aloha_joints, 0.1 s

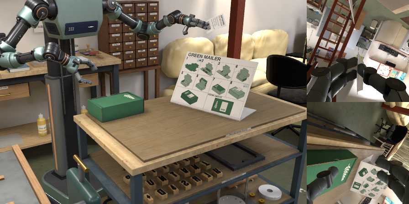R joints -19 41 133 78 -64 -78, 372 -138 191, 27 76 -59, -32 65 69, 64, tips 0 -42 146, 12 40 146, -12 40 147. L joints 15 54 106 40 -34 -51, 678 444 413, 99 -6 -15, 0 93 -36, 0, tips 0 6 145, 12 -7 146, -12 -7 146. Torso joints 841. Base. Camera 1712 -1181 636, -62 71 -33, 75 66 0
[0.268, 0.946, 1.843, 0.693, -0.589, -0.893, 0.00, 0.000, 0.006, 0.145, 0.012, -0.007, 0.146, -0.012, -0.007, 0.146, -0.336, 0.720, 2.329, 1.353, -1.120, -1.362, 0.51, 0.000, -0.042, 0.146, 0.012, 0.040, 0.146, -0.012, 0.040, 0.147, 0.841, 0.000, 0.000, 0.000]

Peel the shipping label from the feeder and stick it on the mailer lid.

[0.271, 0.940, 1.836, 0.697, -0.590, -0.902, 0.00, 0.000, -0.004, 0.141, 0.012, 0.001, 0.143, -0.012, 0.001, 0.142, -0.331, 0.711, 2.326, 1.349, -1.129, -1.362, 0.51, 0.000, -0.042, 0.146, 0.012, 0.040, 0.147, -0.012, 0.040, 0.146, 0.841, -0.038, -0.033, 0.038]
